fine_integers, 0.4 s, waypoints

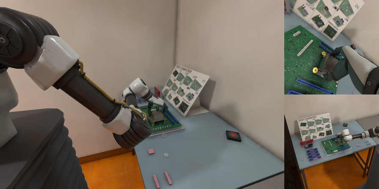R 367 -531 78, 0 0 -100, 12 -99 0, 70, tips 15 4 124, 23 89 126, 6 89 125, -10 41 62, -21 40 56. Base. Camera -299 -382 510, 91 -9 -41, -12 -99 -6
36685,-53129,7813,31357,1820,-20,7045,1514,362,12450,2348,8895,12551,633,8919,12538,-992,4088,6184,-2142,3960,5554,0,0,0

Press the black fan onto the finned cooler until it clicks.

36652,-53080,8072,31356,2072,-18,6903,1547,457,12473,2347,8929,12538,656,8857,12533,-996,4061,6543,-2091,3932,5783,10,-11,-3
